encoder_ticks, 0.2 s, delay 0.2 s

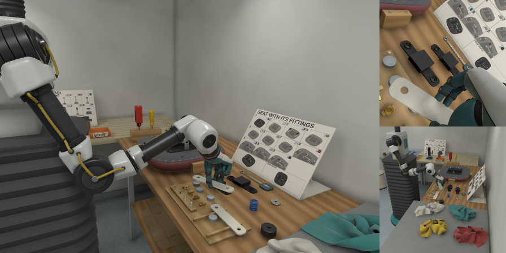R joints 20 5 95 20 -80 -23, 533 -215 73, 0 0 -100, 90 43 0, 29, tips 15 24 124, 24 67 125, 6 68 125, -10 41 57, -22 41 51. Torso joints 399. Base. Camera 107 -848 473, 44 86 -26, 89 -45 2
2270,2104,3129,2274,1138,1784,29,15,24,124,24,67,125,6,68,125,-10,41,57,-22,41,51,399,0,0,2048

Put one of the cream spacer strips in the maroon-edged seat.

2452,2013,2930,2294,1089,1592,14,17,42,119,23,58,123,6,58,122,-11,42,56,-21,42,51,399,0,0,2048
